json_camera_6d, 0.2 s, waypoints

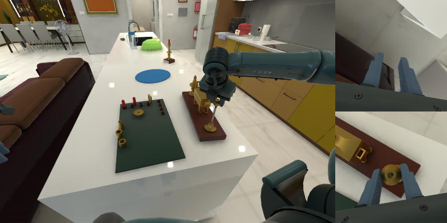R 200 -41 535, 33 44 83, 76 40 -51, 31. L -522 138 416, -1 79 61, 59 50 -63, 27. Base. Head -22 38. Camera 486, 0 -79 -62
{"right": {"position": [0.200, -0.041, 0.535], "rotation": [0.564, -0.801, 0.202, 0.757, 0.403, -0.514], "gripper": 0.031}, "left": {"position": [-0.522, 0.138, 0.416], "rotation": [0.804, -0.359, 0.474, 0.595, 0.496, -0.633], "gripper": 0.027}, "base": [0.000, 0.000, 0.000], "head": [-0.383, 0.664]}

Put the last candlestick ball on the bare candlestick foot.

{"right": {"position": [0.200, -0.037, 0.536], "rotation": [0.564, -0.801, 0.202, 0.757, 0.403, -0.514], "gripper": 0.001}, "left": {"position": [-0.522, 0.138, 0.416], "rotation": [0.804, -0.359, 0.473, 0.594, 0.498, -0.632], "gripper": 0.027}, "base": [0.000, 0.000, 0.000], "head": [-0.382, 0.664]}
